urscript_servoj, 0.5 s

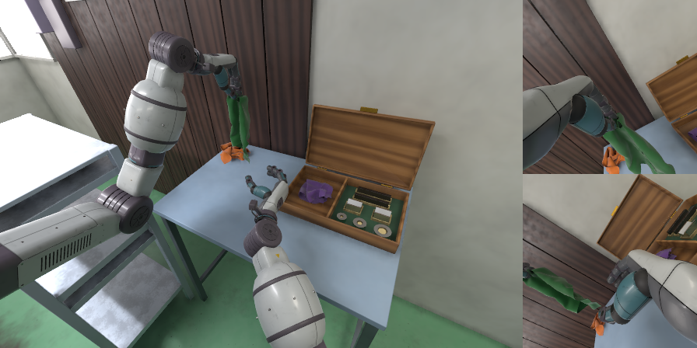R joints 57 24 -48 102 -21 -32 149, 828 73 1039, 50 87 1, 87 -50 0, 61, tips 22 17 154, 30 99 155, 6 99 155. L joints 84 13 -11 92 14 -91 12, 924 209 1278, 38 -1 -93, -93 0 -38, 0, tips 21 -48 154, 30 -65 156, 5 -63 154. Torso joints 475. Base. Camera 289 -304 1554, 65 45 -61, 52 -85 -8
servoj([0.9895, 0.4163, -0.8295, 1.7885, -0.3707, -0.5611, 2.5933]) # right
rq_move(124) # right
set_thumb([0.022, 0.017, 0.154]) # right
set_index([0.030, 0.099, 0.155]) # right
set_middle([0.006, 0.099, 0.155]) # right
servoj([1.4662, 0.2309, -0.1986, 1.6093, 0.2410, -1.5825, 0.2096]) # left
rq_move(255) # left
set_thumb([0.021, -0.048, 0.154]) # left
set_index([0.030, -0.065, 0.156]) # left
set_middle([0.005, -0.063, 0.154]) # left
set_torso([0.475])
set_base([0.000, 0.000, 0.0000])

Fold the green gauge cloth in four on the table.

servoj([1.0094, 0.3533, -0.8313, 1.7271, -0.3832, -0.5547, 2.5758]) # right
rq_move(162) # right
set_thumb([0.022, 0.031, 0.152]) # right
set_index([0.030, 0.090, 0.154]) # right
set_middle([0.006, 0.092, 0.154]) # right
set_thumb([0.026, -0.084, 0.137]) # left
set_index([0.028, -0.039, 0.143]) # left
set_middle([0.007, -0.053, 0.149]) # left
set_base([0.000, 0.000, 0.0002])
